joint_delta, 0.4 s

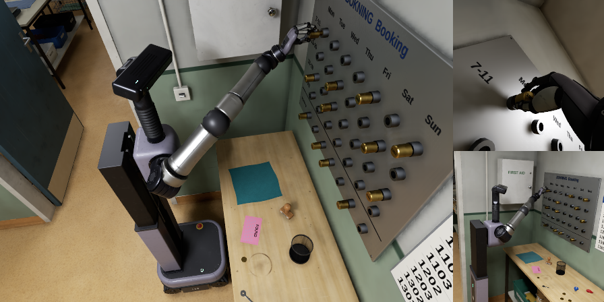R joints 131 -13 63 45 14 53 -72, 652 154 1519, 100 1 -4, 4 2 100, 19, tips 14 24 107, 20 55 105, 1 56 105, -8 34 56. Torso joints 832. Base. Camera 279 -757 1994, 2 66 -75, 99 -12 -7

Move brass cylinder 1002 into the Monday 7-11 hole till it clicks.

R502502499503501502500485t501535486i497484494m503484493r500499500 B500500500
